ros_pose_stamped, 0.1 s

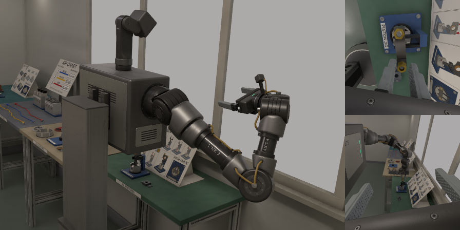R 323 -314 619, 10 99 -7, 94 -7 33, 110. L 449 415 176, 0 0 -100, 95 -32 0, 23. Base. Camera -778 -1217 920, 64 72 -26, 75 -65 6
right_pose: {position: {x: 0.3230, y: -0.3145, z: 0.6186}, orientation: {x: -0.452, y: -0.575, z: -0.576, w: 0.365}}
right_gripper: {position: 0.1100}
left_pose: {position: {x: 0.4494, y: 0.4150, z: 0.1757}, orientation: {x: -0.811, y: -0.585, z: 0.000, w: 0.001}}
left_gripper: {position: 0.0231}
base: {forward: 0.0000, left: 0.0000, turn_left: 0.000}

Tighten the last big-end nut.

right_pose: {position: {x: 0.3232, y: -0.3145, z: 0.6184}, orientation: {x: -0.452, y: -0.575, z: -0.576, w: 0.365}}
left_pose: {position: {x: 0.4496, y: 0.4148, z: 0.1756}, orientation: {x: -0.633, y: -0.774, z: 0.000, w: 0.000}}
base: {forward: 0.0000, left: 0.0001, turn_left: 0.000}
